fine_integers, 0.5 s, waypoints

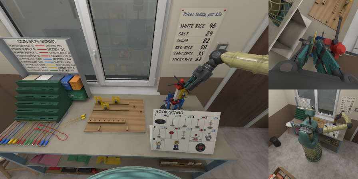R 680 -369 354, -8 45 -89, 98 20 2, 13. Base. Camera 136 0 771, 78 1 -63, 1 -100 0
67962,-36850,35403,-17293,-21346,-4389,1299,0,0,0

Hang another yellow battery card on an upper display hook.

67939,-38856,40720,-17293,-21352,-4380,1300,-5,1,1
